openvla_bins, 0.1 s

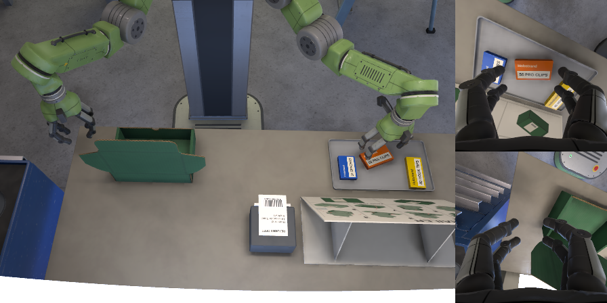R -413 -53 1057, 5 56 82, 94 -30 15, 39, tips 18 -28 147, 18 28 146, -18 28 147, -18 -28 146. L 450 -18 1126, 0 47 88, 94 -31 16, 88, tips 19 52 147, 18 -52 147, -18 -52 147, -18 52 147. Base. Camera 1898, 0 -45 -89

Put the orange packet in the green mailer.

128 128 128 128 128 128 80 128 128 128 128 128 128 128 128 128 128 128 128 129 128 128 129 128 129 215 128 128 128 128 128 128 128 128 128 128 128 128 128 128 128
